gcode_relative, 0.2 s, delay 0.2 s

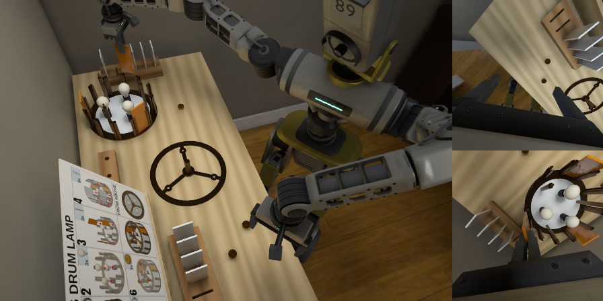R 119 -769 228, 0 0 -100, 92 39 0, 5. L 441 49 247, 0 0 -100, 0 -100 0, 110. Base. Camera 741 76 969, -50 -30 -81, -55 83 4

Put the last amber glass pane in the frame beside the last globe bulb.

T1 G91 G1 X-0.1 Y0.5 Z-11.6 A0.0 B0.0 C0.0 S0.0
